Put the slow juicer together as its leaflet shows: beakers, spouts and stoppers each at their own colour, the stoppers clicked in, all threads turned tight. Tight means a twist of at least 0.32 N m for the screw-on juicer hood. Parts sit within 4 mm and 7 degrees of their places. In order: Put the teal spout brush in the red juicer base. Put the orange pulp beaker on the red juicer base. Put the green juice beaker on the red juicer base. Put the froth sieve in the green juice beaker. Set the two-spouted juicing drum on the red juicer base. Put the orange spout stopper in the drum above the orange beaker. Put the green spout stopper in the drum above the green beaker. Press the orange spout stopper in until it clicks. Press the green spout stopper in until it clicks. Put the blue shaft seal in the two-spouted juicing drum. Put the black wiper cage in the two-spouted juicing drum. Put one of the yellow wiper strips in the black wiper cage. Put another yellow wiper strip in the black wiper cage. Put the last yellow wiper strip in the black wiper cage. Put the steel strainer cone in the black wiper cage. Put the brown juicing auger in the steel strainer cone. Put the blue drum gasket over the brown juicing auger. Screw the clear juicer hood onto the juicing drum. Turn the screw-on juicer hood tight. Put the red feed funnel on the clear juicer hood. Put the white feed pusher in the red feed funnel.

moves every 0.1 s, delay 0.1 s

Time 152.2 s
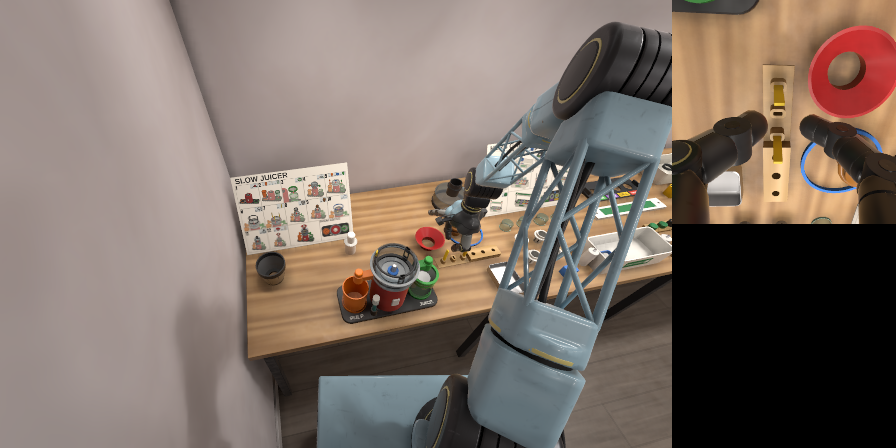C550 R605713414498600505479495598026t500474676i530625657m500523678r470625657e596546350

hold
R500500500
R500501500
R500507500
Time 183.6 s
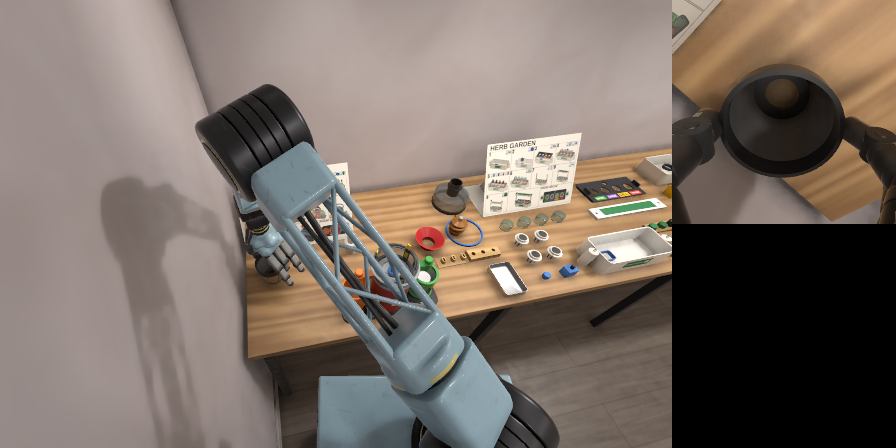C550 R449718396501600499586498449095t500438676i530607671m500557678r470606672e482555333

R514451497500501500500
R522449496500502500500r500497501
R530451494499503500500
R536455493499504499500r500497502
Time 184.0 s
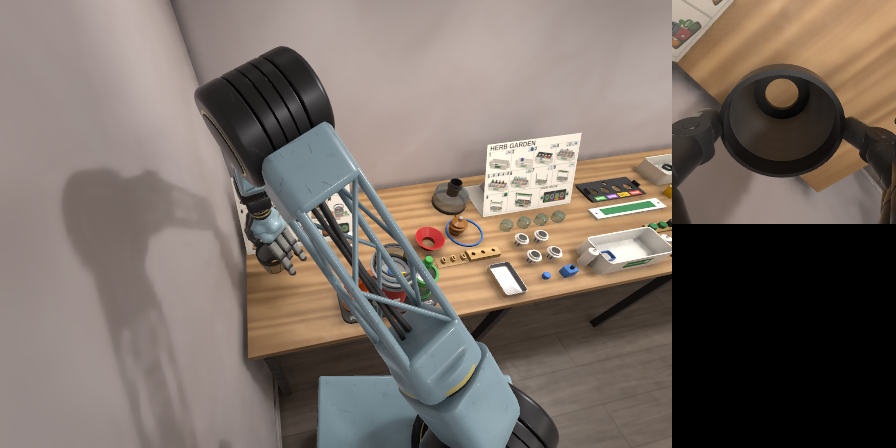C550 R456697394501600500585499448095t500438676i530602674m500557678r470603673e491539325

R541460492499504499500r500495502e531467483
R544463492500504499500e533469483
R547466492500505500500r500498501
R548468491499505500500r500497501
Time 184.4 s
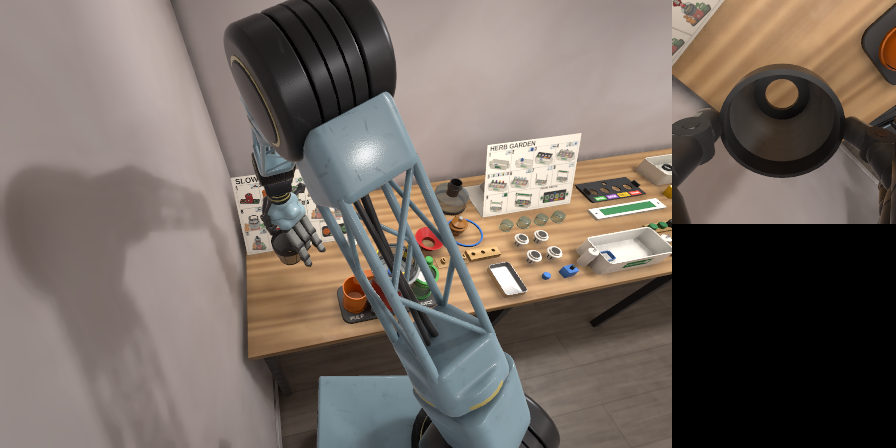C550 R473680391501600500582499442095t500438676i530602674m500557678r470597675e506525316

R549470490499505499500
R550472490499505499500
R551474490499505499500
R552476491499506499500
